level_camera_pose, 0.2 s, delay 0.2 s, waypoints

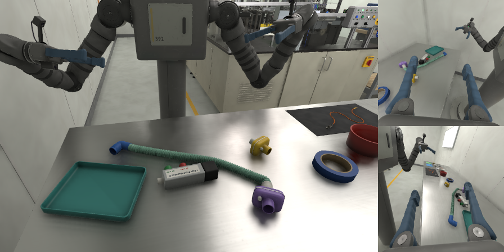R -299 190 671, 100 9 -2, 1 -41 -91, 124. L 265 142 811, -80 22 -56, -53 16 83, 124. Camera 1306, 1 54 84, 100 -2 0
R425547418600509498501459409124 L566535453420522444447516583124

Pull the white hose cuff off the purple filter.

R427547415599514497503462408118 L566533448420522444447516583112
